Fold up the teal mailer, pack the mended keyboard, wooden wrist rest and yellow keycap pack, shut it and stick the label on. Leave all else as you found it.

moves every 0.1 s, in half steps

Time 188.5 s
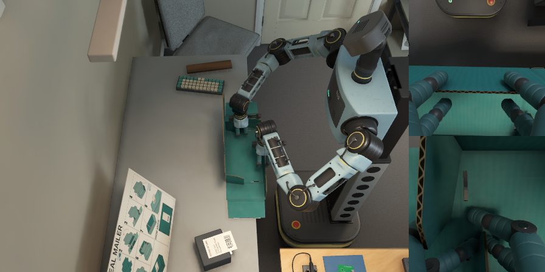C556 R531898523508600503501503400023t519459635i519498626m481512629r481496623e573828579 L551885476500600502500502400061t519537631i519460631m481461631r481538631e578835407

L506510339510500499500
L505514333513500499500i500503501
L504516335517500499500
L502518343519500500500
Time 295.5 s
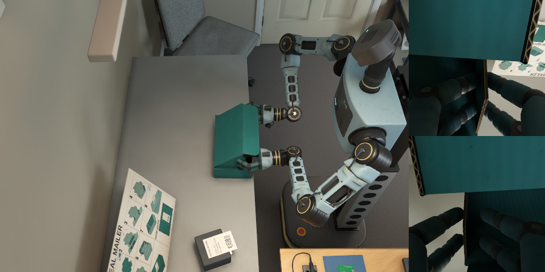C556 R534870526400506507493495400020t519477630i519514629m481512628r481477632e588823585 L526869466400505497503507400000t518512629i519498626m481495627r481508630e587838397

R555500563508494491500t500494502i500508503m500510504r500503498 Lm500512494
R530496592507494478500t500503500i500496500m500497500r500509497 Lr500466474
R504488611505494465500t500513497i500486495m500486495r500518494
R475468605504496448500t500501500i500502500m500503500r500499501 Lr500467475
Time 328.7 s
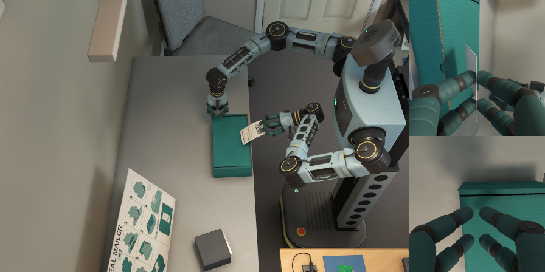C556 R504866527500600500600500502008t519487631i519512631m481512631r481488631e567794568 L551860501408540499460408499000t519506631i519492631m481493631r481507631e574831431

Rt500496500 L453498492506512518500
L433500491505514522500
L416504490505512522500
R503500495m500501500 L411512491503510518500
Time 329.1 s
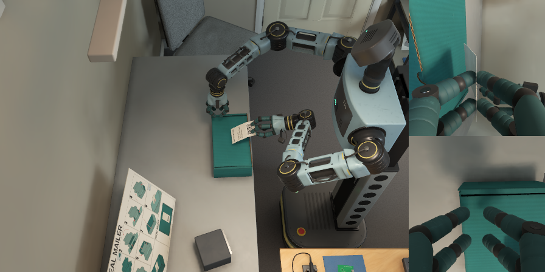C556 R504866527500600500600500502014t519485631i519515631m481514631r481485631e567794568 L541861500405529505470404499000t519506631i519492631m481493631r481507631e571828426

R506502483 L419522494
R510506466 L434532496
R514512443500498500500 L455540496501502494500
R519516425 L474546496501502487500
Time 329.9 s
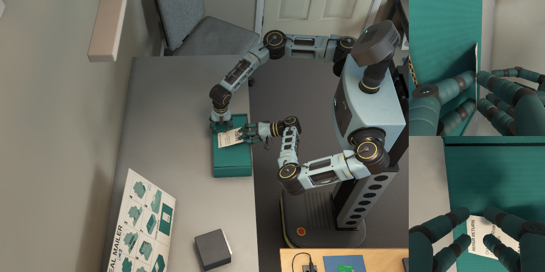C556 R508871508500600500600500503014t519485631i519515631m481515631r481485631e564797558 L530873499408538507462408499000t519506631i519492631m481493631r481507631e572829423

R518534433e494518454
R517536447
R512534465
R508532479 L501500498i500503499
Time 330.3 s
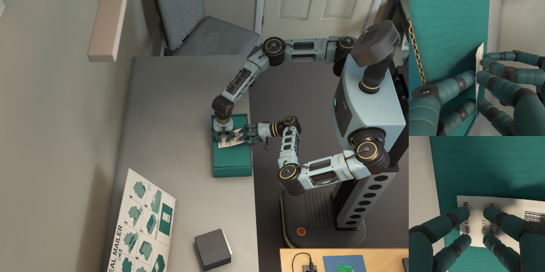C556 R510876500500600500600500503014t519485631i519515631m481515631r481485631e563800552 L530874499409541507459409499000t519506631i519492631m481493631r481507631e572829423

R506528490
R505524496
R503516499
R504516500r500499500
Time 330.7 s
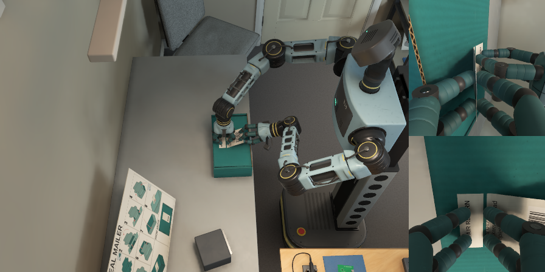C556 R510879499499600500600501503013t519486631i519515631m481515631r481486631e563801550 L530874499409541507459409499000t519506631i519492631m481493631r481506631e572829423

hold
hold
Rt500499501
Rr500498501
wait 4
Rt500498502r500498502 L500498500
Ri500501500r500497502
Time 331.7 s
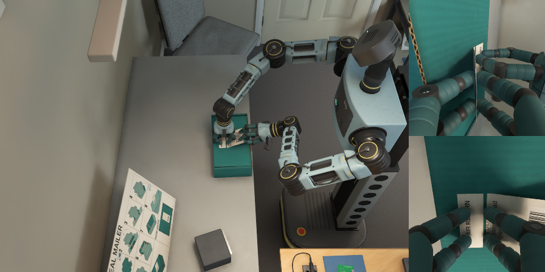C556 R510879499499600500600501503013t519486631i519515631m481515631r481486630e563801550 L530874499409541507459409499000t519506631i519492631m481493631r481506631e572829423

hold
hold
L500498500i500503499m500503499r500498499
Rt500497502 Lt500499500i500501500m500501500r500499500
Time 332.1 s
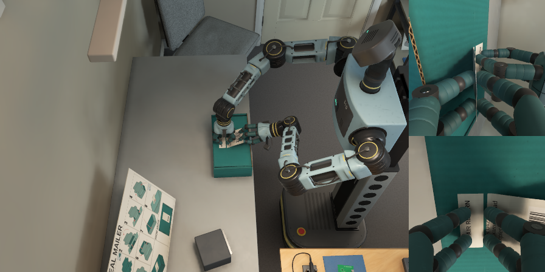C556 R510879499499600500600501503014t519486631i519516631m481515631r481486631e563801550 L530874499409541507459409499000t519506631i519492631m481493631r481507631e572829423

Ri500499500r500496502 L500496500t500501500i500499500m500499500r500501500
Lt500503500i500497500m500497500r500503500
L498498499t500506500i500495500m500495500r500505500
Rt500496501r500495501 Lt500507500i500493500m500493500r500507500
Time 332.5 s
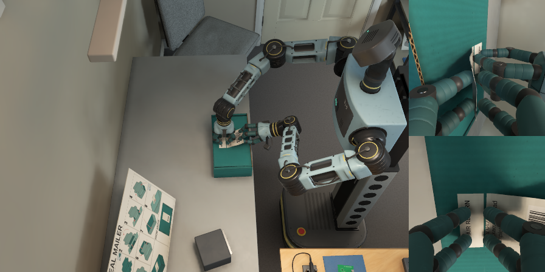C556 R510878499499600500600501503013t519486631i519515631m481515631r481486631e563801550 L530873499409541507459409499005t519510631i519489631m481489631r481510631e572829423

Li500493499m500495500r500505500
Lt500503500
Rr500495502 Li500496499
Li500498500r500501500
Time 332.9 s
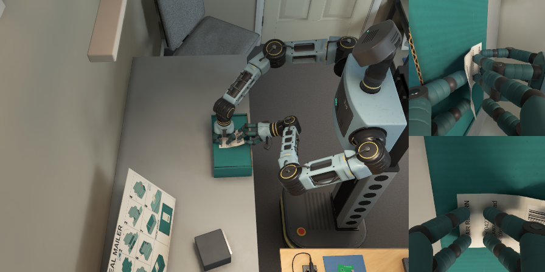C556 R510879499499600500600501503013t519485631i519515631m481515631r481485631e563801550 L530873499409541507459409499015t519514631i519482630m481485631r481514631e572829423

hold
hold
Rt500496502 L503500499i500501501
hold
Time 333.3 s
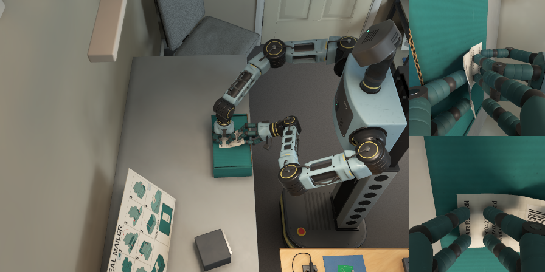C556 R510879499499600500600501503013t519485631i519515631m481515631r481485631e563801550 L530873499409541507459409499015t519514631i519482631m481485631r481515631e572829423

L507498500
Rr500495502 L510498499i500502500
L514498500
L516498501i500503499
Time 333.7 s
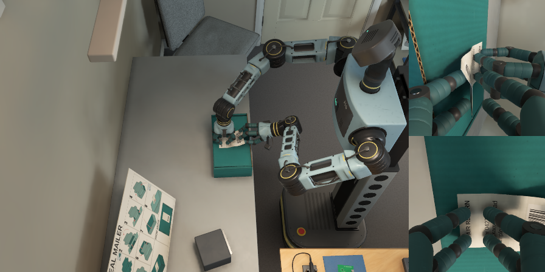C556 R510879499499600500600501503013t519486631i519515631m481515631r481486631e563801550 L531873499409540508459409499017t519514631i519481632m481485631r481515631e572829423

L517498499i500504499
Rr500494502 Li500505498
L513498499i500506498
Rt500495502 Li500506497
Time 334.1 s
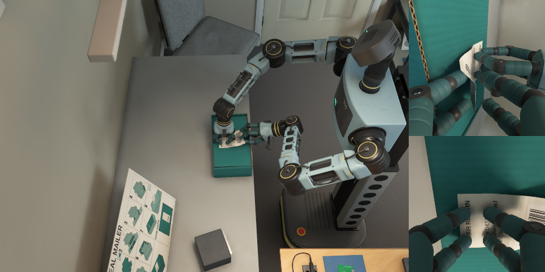C556 R510879499499600500600501503013t519486631i519515631m481515631r481486631e563801550 L532873500409540508460408499016t519514631i519482633m481485631r481515631e572830423

Rr500493502 Li500506497
Rt500494503r500493503 L508498498i500506497
Li500506497
Rr500493503
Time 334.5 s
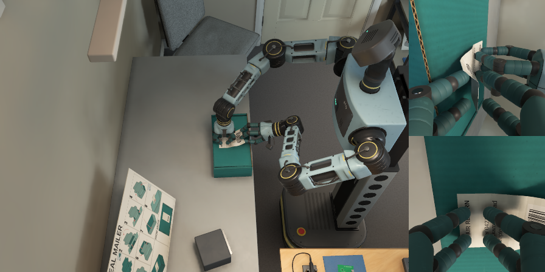C556 R510878499499600500600501503013t519485631i519515631m481515631r481485631e563801550 L533873500409540508460409499012t519514631i519485631m481485631r481515631e572830423

Li500504498
Rt500495502r500493502 Li500500501
L500502500i500498501
L504502500i500498501
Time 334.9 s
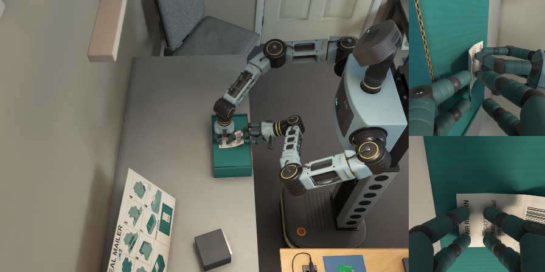C556 R510878499499600500600501503014t519485632i519515631m481515631r481485632e563801550 L533873499409540507459409499011t519514631i519487631m481485631r481515631e572830423

Rt500495501 L509500501
L512500500
Rr500494501 L512500500
L510500499
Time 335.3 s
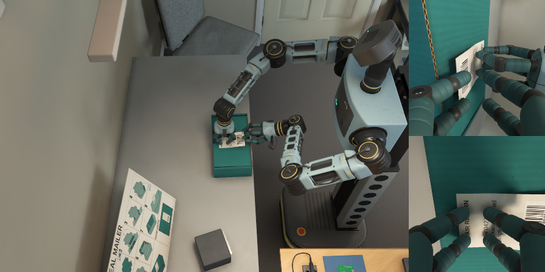C556 R510878499499600500600501503014t519485631i519515631m481515631r481485631e563801550 L535873500409541507459409499012t519514631i519486631m481485631r481515631e572830423

Rt500496501
hold
hold
hold
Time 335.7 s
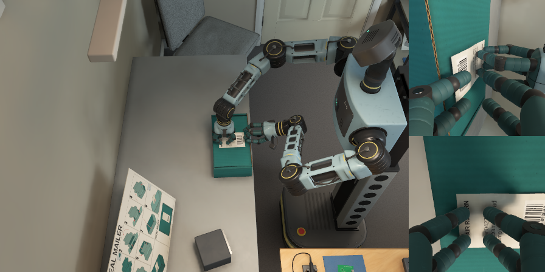C556 R510879499499600500600501503014t519485631i519515631m481515631r481485631e563801550 L536872500409541507459409499012t519514631i519486631m481485631r481515631e572830423

Rt500496502
R503510499t500488502i500509500m500508500r500486502 L507498500
R502504501t500486502i500510500m500510500r500484502 L519494500
R504492500t500485501m500510500r500484501 L544490502
R511480502i500504500m500505500r500486501 L572484502e504506512
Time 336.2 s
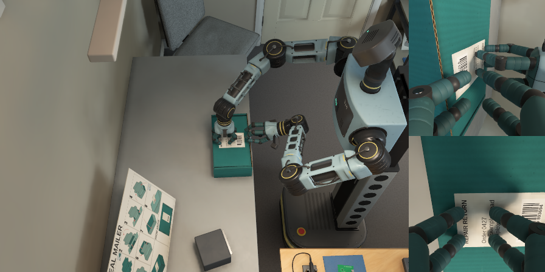C556 R510878499499600500600501503031t519476632i519523631m481523631r481475632e563801550 L538872500409541507459409499012t519514631i519486631m481485631r481515631e573831423

R527470503t500495500i500499500m500499500r500495500 L589482501
R547468501t500505499i500496499m500495499r500506499 L595484503
R563478502t500509499i500495499m500494499r500511498 L579490502
R567494502t500506499i500499500m500499500r500506499e507484538 L551496501
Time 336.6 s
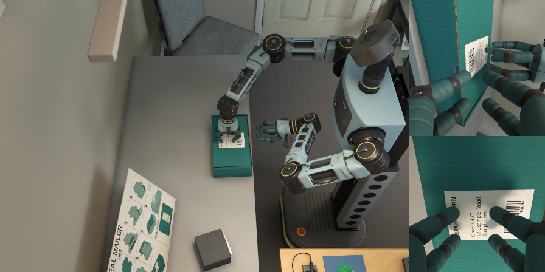C556 R516874500500600500600500503030t519475631i519521630m481521630r481474631e564798556 L551870500409541508459409499012t519514631i519486631m481485631r481515631e574833426

R558508501t500501500i500499500m500498500 L526500500
R544520502t500501501i500502501m500502501r500501501
R529526499t500501500
R516528501t500501500r500501500
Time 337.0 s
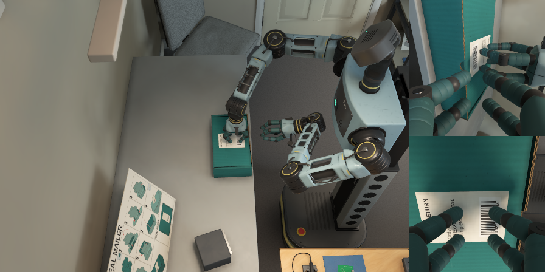C556 R523877500500600500600500503027t519478631i519521631m481521631r481477631e565798560 L554870500409541507459409499012t519514631i519486631m481485631r481515631e575834427

R510526499m500501500
R506520499
hold
hold
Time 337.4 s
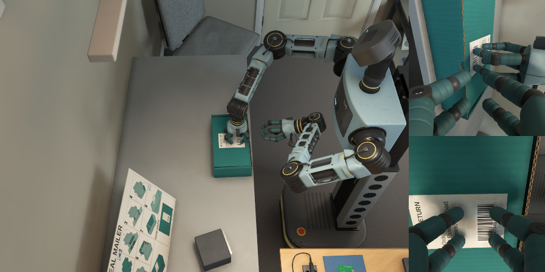C556 R524879500499600500600501503027t519478631i519522631m481522631r481478631e565799560 L555869500409541507459409499012t519514631i519486631m481485631r481515631e575834427

R501508498
R501504498 L498500499
R503490499r500500501
R503470499
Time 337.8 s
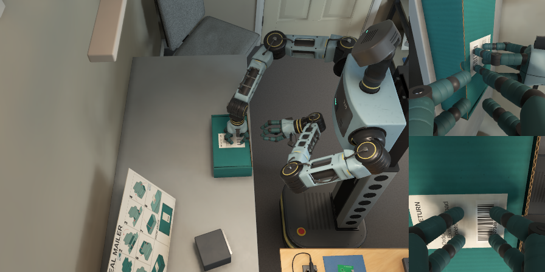C556 R524879500500600500600500503027t519478631i519522631m481522631r481478631e565799560 L554870500409541507459409499012t519514631i519486631m481485631r481515631e575834427

R501450513
R501436536
R500436571
R499440608e532464584
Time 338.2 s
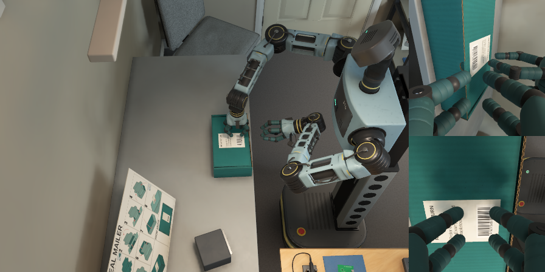C556 R524870506500600500600500503028t519478631i519522631m481522631r481478631e566795565 L554870500409541507459409499012t519514631i519486631m481485631r481515631e575834427

R498448631e547468595
R497452644e554472595
R499460634e554478583
R500468609
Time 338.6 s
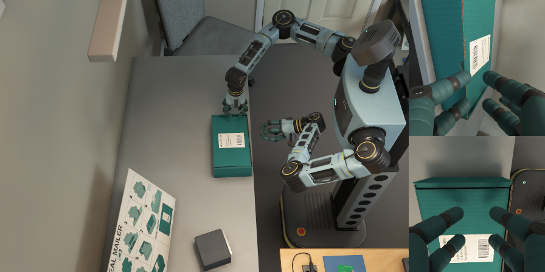C556 R523862528500600499600500503028t519478631i519522631m481522631r481478631e574790580 L554870500409541507459409499012t519514631i519486631m481485631r481515631e575833427

R501478574
hold
hold
hold
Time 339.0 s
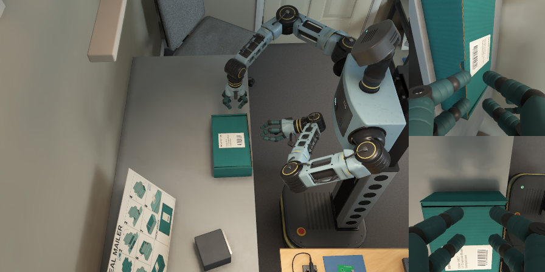C556 R523861535500600499600500503028t519478631i519522631m481522631r481478631e578789585 L554870500409541507459409499012t519514631i519486631m481485631r481515631e575834427

hold
hold
R503498499
hold
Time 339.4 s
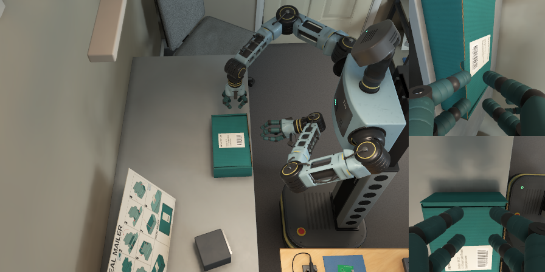C556 R523860535500600500600500503028t519478631i519522631m481522631r481478631e578789585 L554870500409541507459409499012t519514631i519486631m481485631r481515631e575834427

L504498498
hold
hold
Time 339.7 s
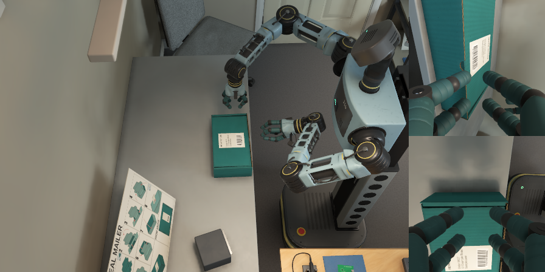C556 R523860535500600500600500503028t519478631i519522631m481522631r481478631e578789585 L555870500409541507459409499012t519514631i519486631m481485631r481515631e575834427

hold
hold
hold
hold
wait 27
done
